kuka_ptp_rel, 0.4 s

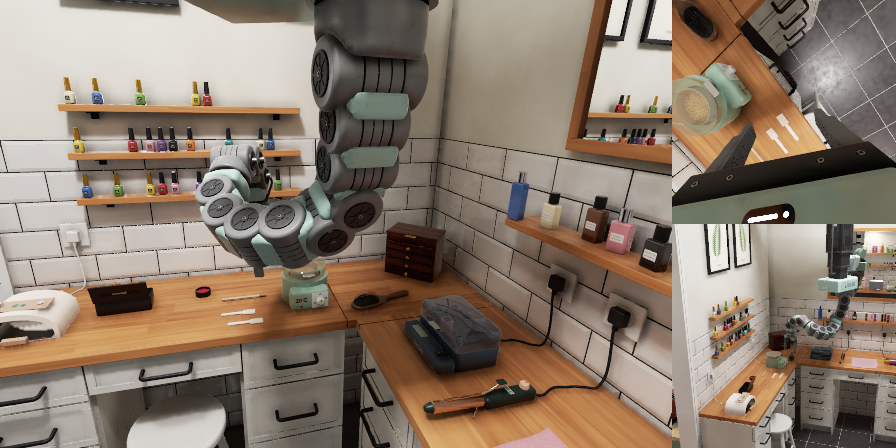R joints -124 9 -33 28 -83 -39 96, -198 341 224, 7 11 -99, 4 -99 -11, 91. Torso joints 411. Base. Camera 174 -563 647, -18 94 -30, 98 19 2

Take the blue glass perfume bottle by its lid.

PTP_REL {A1 -1.77, A2 -0.02, A3 1.51, A4 1.89, A5 -9.92, A6 2.42, A7 -13.57}
GRIP(40.3)
SET_torso({t1 -2.1})
